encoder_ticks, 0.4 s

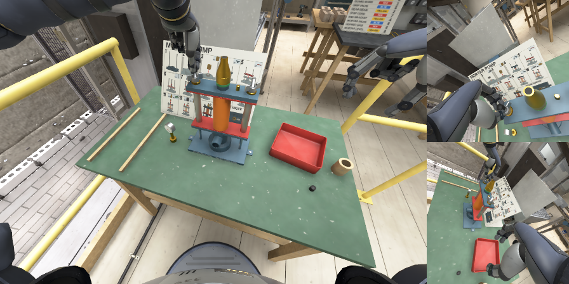R joints 119 80 -73 121 112 -90 15, 377 -291 1085, -1 -1 -100, 83 56 -2, 54, tips 15 12 124, 24 81 125, 6 81 125, -10 40 66, -21 39 59. L joints 117 27 -88 97 81 -87 68, 550 53 1065, 0 0 -100, -100 5 0, 5, tips 16 -36 124, 24 -59 125, 6 -55 125, -10 -42 56, -22 -42 51. Torso joints 555. Base. Camera 127 0 1262, 64 0 -77, 0 -100 0
3398,2958,1220,3425,3317,1025,2217,54,15,12,124,24,81,125,6,81,125,-10,40,66,-21,39,59,3377,2356,1051,3155,2969,1055,2820,5,16,-36,124,24,-59,125,6,-55,125,-10,-42,56,-22,-42,51,555,0,0,2048

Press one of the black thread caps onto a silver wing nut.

3397,2956,1220,3423,3316,1026,2216,55,15,12,124,24,81,125,6,82,125,-10,40,66,-21,40,59,3375,2358,1034,3162,2967,1071,2827,0,16,-54,117,22,-48,121,6,-48,122,-10,-43,56,-21,-41,51,555,0,0,2048
